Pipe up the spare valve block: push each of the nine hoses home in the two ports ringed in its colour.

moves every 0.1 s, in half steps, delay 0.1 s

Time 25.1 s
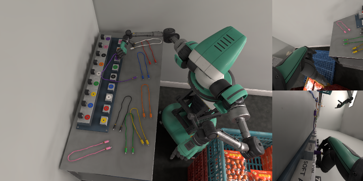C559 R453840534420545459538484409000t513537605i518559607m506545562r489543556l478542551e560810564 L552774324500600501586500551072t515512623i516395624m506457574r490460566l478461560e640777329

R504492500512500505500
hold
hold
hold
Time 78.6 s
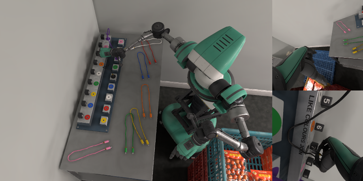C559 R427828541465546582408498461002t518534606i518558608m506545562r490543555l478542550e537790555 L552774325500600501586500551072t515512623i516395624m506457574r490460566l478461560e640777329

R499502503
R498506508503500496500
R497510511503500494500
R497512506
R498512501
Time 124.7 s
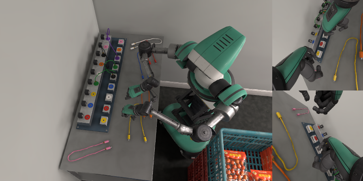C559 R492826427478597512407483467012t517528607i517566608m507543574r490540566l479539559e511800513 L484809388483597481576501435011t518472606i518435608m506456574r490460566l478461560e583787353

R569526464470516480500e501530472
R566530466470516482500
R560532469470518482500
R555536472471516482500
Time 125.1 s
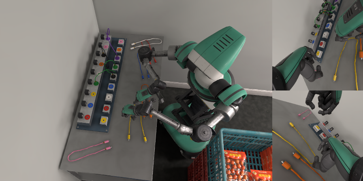C559 R507833419492599491402490482012t517528607i517566608m507543574r490540566l479539559e512808508 L483809388483597481576501435011t518472606i518435608m506456574r490460566l478461560e583787353

R550540475471516482500
R545548478475514484500
R541556479480510488500
R528552484487506493500
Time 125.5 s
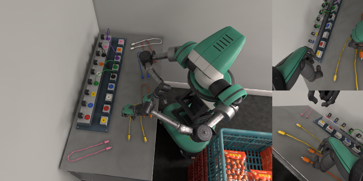C559 R516841414500597475400498492012t517528607i517566608m507543574r490540566l479539559e515817507 L484809388483597481576501435011t518472606i518435608m506456574r490460566l478461560e583787353

R514542492e508514502
R505524497
hold
hold
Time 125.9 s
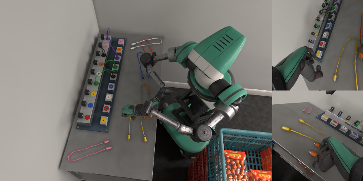C559 R519849412502596471400500494012t517528607i517566608m507543574r490540566l479539559e516819507 L484809388483597481576501435011t518472606i518435608m506456574r490460566l478461560e583787353

hold
R501504502
R501510502501498502500
R503514501
R501514502
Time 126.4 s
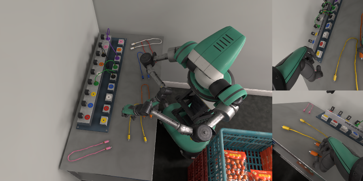C559 R519851412501596472400499493012t517528607i517566608m507543574r490540566l479539559e516819507 L484809388483597481576501435011t518472606i518435608m506456574r490460566l478461560e583787353

R500516500
R500514500
R502508499
R500502500
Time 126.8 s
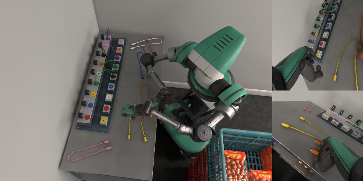C559 R519853412501596472400499493012t517528607i517566608m507543574r490540566l479539559e517820508 L484809388483597481576501435011t518472606i518435608m506456574r490460566l478461560e583787353

hold
Rt500503500i500497500
Rt500505500i500495500
hold
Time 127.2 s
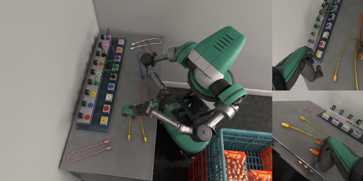C559 R519853412501596472400499493010t517529607i517565608m507543574r490540566l479539559e517820508 L484809388483597481576501435011t518472606i518435608m506456574r490460566l478461560e583787353

Ri500495500
Ri501495500
Rt500501500i501495500
Rt501502497i501495497
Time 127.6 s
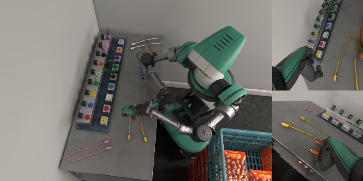C559 R519853412501596472400499493004t517533607i518559608m507543574r490540566l479539559e517820508 L484809388483597481576501435011t518472606i518435608m506456574r490460566l478461560e583787353

Rt502515491i503486490m500500498r500500498l500501498
Rt504524484i505479483m500500497r500500497l501500497
Rt504526483i506477482m500500497
Rt503527482i506475481m500500497r500500497l501500497
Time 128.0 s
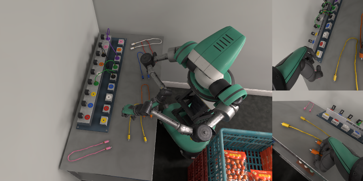C559 R519853412501596472400499493001t519534605i518558607m507544571r490540563l479539557e517820508 L484809388483597481576501435011t518472606i518435608m506456574r490460566l478461560e583787353

R501492502m500500497r500500497
R501484502m500500497l500500498
R500472500i506474480m500500497r500500497l500500498
R502464499
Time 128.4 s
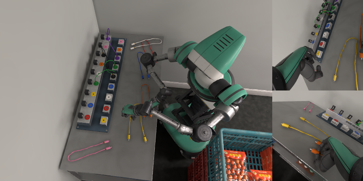C559 R519851412501596472400499493000t518536605i518558608m507544568r490540560l479539555e516820507 L484809388483597481576501435011t518472606i518435608m506456574r490460566l478461560e583787353

R502472499i506474479m500500497r500501497l500501498
hold
hold
Rm500501498r500501499l500501499
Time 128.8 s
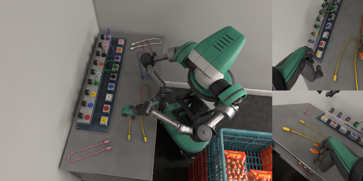C559 R519847412501596472400499493001t518536605i519558608m507544564r490541557l478541552e516819507 L484809388483597481576501435011t518472606i518435608m506456574r490460566l478461560e583787353

hold
hold
R495480507r499501499l500501499
R486450517e491474512
R471434534503500501500e489462529
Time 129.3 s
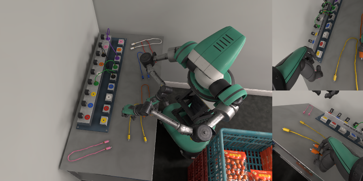C559 R517840414501596472400499493001t518536605i519558608m507545563r490542556l478542551e515816508 L484809388483597481576501435011t518472606i518435608m506456574r490460566l478461560e583787353

R457436554504498500500e495458553
R445448569512498500500e501456568
R442458578519496501500e506456568
R443468579524494503500e510458563
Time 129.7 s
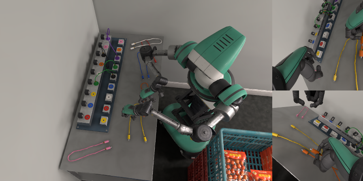C559 R506830430501598482400499491001t518536605i519558608m507545563r490542556l478542551e515807521 L484809388483597481576501435011t518472606i518435608m506456574r490460566l478461560e583787353

R445476583529492502500
R446480585531492503500
R451482589531492503500
R455484591530494504500
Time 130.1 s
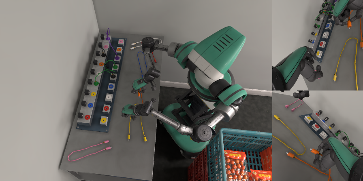C559 R494826449499600504401500485001t518536605i519558608m507545563r490542556l478542551e519800533 L484809388483597481576501435011t518472606i518435608m506456574r490460566l478461560e583787353

R460488593531494506500
R463490594531492506500
R468492595531492506500t503525482i506473478r500501499
R472494598531494506500
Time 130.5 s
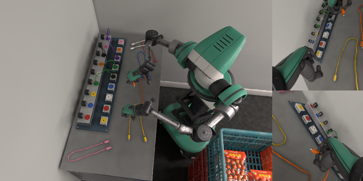C559 R487824468495597523402500480001t518536605i519558608m507545563r490542556l478542551e526794545 L484809388483597481576501435011t518472606i518435608m506456574r490460566l478461560e583787353

R475494599531494506500
R477492599529492507500
R477494599530492509500
R480494600530492509500
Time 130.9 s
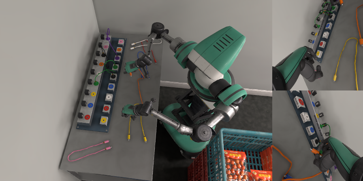C559 R482823490489589544403500475001t518536605i519558608m507545563r490543556l478542551e538786556 L484809388483597481576501435011t518472606i518435608m506456574r490460566l478461560e583787353

R480494600529494507500
R480494600529494507500e568464536
R479496598530492509500e567470529
R477494599530492509500
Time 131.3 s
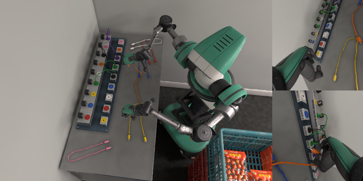C559 R477821512481577561405501470001t518536605i519558608m507545563r490543556l478542551e552779564 L484809388483597481576501435011t518472606i518435608m506456574r490460566l478461560e583787353

R476492600529494511500
R473492600529494511500
R472494598528492510500
R467496598528492510500
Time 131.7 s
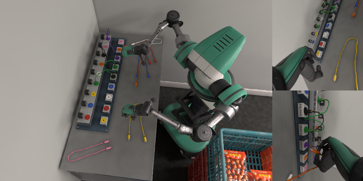C559 R471819534473561575406501465001t518536605i519558608m507545563r490543556l478542551e565771567 L484809388483597481576501435011t518472606i518435608m506456574r490460566l478461560e583787353

R463498598526494511500
R460504593521496509500e520492503
R457514588513496507500e508502502
R460524568
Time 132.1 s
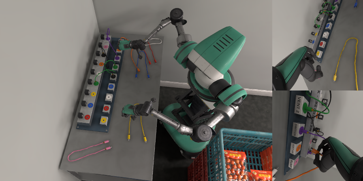C559 R462820555467546582407501462001t518536605i519558608m507545563r490543556l478542551e569769567 L484809388483597481576501435011t518472606i518435608m506456574r490460566l478461560e583787353

R469532540
R481528515
Rt503525483i506473477
R499502498
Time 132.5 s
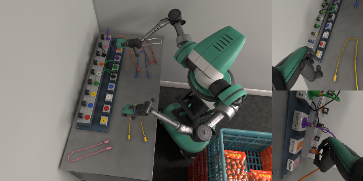C559 R458825560467546582408501462001t518536605i519558608m507545563r490543556l478542551e566770567 L483809388483597481576501435011t518472606i518435608m506456574r490460566l478461560e583787353

hold
hold
R498502501
R497518504502500499500
R495534507503500496500
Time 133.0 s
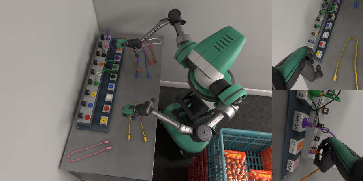C559 R457826560466546582408501462000t518536605i519558608m507545563r490543556l478542551e565771567 L484809388483597481576501435011t518472606i518435608m506456574r490460566l478461560e583787353

R494542510503500496500
R494540510503500496500
R498530505
R500516500
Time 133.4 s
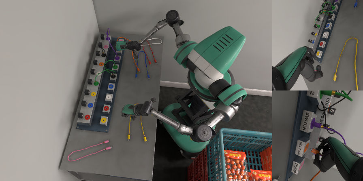C559 R456834562468545583408504462000t518536605i519558608m507545563r490543556l478542551e562773566 L483809388483597481576501435011t518472606i518435608m506456574r490460566l478461560e583787353

R502510499
R502508499
R502508499
R501508497498500501500 L500500500
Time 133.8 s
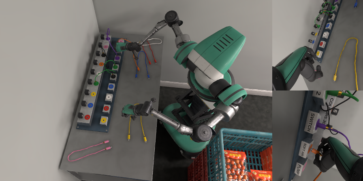C559 R456836562468545583408504462000t518536605i519558608m507545563r490543556l478542551e561773566 L484809388483597481576501435011t518472606i518435608m506456574r490460566l478461560e583787353

R503510494499500503500
R505512493499498503500t504524484
R507514492497498504500
R507516492
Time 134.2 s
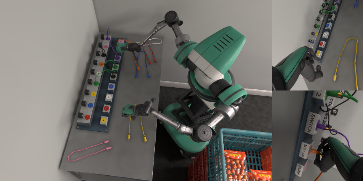C559 R457837561466545583408501461000t516536605i518559608m507545563r490543556l478542551e561773566 L484809388483597481576501435011t518472606i518435608m506456574r490460566l478461560e583787353

R505516493498500501500
hold
hold
R506520494494498506500t506525481i507473479
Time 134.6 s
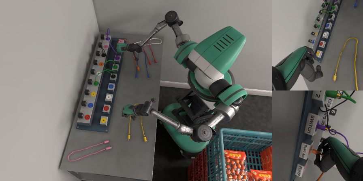C559 R457837561465545583408499462000t515536605i518559608m507545563r490543556l478542551e561773566 L484809388483597481576501435011t518472606i518435608m506456574r490460566l478461560e583787353

R508524493492498514500
R508530493493500516500
R505536497494500510500
R503534498495498507500
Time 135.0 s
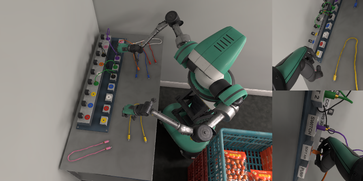C559 R457839561461544581408488462000t514537605i518559608m507545563r490543556l478542551e562775567 L484809388483597481576501435011t518472606i518435608m506456574r490460566l478461560e583787353

R503532498494498506500
R502532499496498505500
R503530501497500502500
R503528501497500502500
